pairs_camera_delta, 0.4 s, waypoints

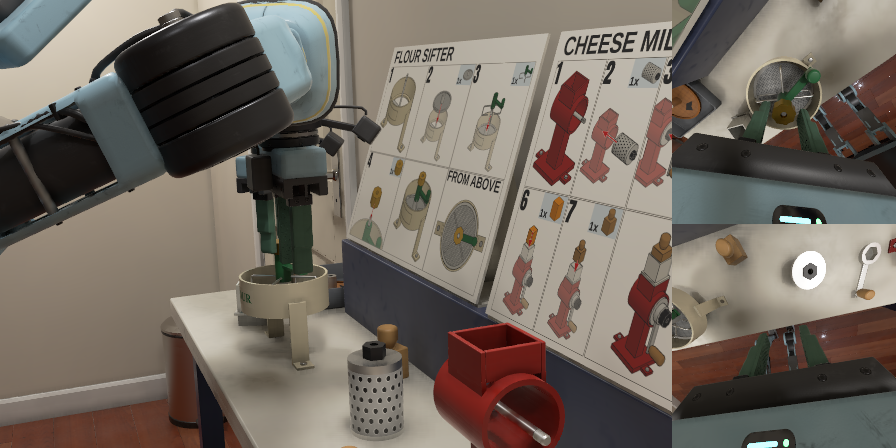R -44 35 908, 5 98 19, 32 17 -93, 42. L -76 23 1149, 4 98 19, -57 18 -80, 39. Base. Camera 388, -5 -98 -19

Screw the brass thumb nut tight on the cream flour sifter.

R: position x=+0 y=+0 z=+0 | L: position x=+1 y=+0 z=-1 rotation rx=-1.0 ry=-26.9 rz=-5.4 | base forward=+0 left=+0 turn_left=+0.0
